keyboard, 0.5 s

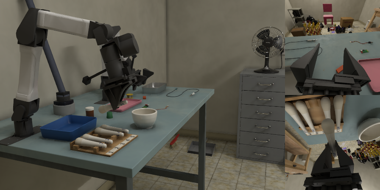R -99 231 927, 29 95 -12, 34 2 94, 17. L 28 219 1590, 83 19 -53, -56 19 -81, 75. Camera 1150, -1 21 98, 100 3 0

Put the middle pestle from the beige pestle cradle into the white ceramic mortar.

R> d78 r10 w75 k2 q8 l15 x10
